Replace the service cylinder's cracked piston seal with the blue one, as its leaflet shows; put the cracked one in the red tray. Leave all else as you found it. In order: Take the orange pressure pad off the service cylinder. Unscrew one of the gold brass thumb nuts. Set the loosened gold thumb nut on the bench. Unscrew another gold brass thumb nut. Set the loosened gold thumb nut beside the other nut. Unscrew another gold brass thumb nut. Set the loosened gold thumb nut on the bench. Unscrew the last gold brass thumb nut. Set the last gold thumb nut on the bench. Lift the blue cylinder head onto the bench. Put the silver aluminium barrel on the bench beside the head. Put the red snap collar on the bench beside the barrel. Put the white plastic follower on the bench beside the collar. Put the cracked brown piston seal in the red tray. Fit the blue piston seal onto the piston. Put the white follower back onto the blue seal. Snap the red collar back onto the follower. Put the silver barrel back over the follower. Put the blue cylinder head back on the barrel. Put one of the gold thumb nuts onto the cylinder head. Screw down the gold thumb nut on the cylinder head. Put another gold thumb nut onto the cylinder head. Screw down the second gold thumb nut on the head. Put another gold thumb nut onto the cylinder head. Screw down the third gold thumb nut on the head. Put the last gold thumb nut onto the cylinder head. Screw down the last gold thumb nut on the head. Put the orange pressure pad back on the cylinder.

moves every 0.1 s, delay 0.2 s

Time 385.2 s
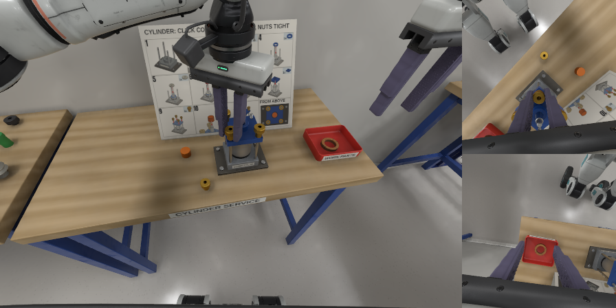C551 R580561325500600500402500481062e620510263 L499576321500600500411500545024e428520298 E500550

hold
L500502500
hold
hold
hold
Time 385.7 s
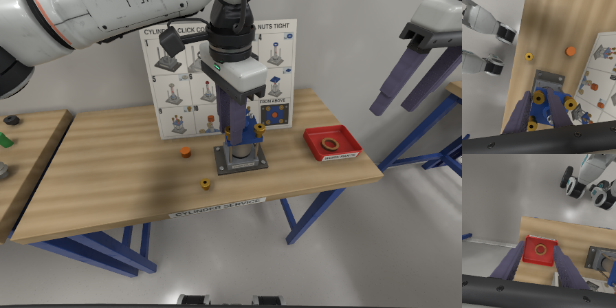C551 R580561325500600500402500481062e620510263 L499576321500600500446500584034e428522298 E500550

L500497500500476500500
L500494500500451500500
L500495500500441500500e501489498
L500498500500441500500e500490498
L500500500500441500500
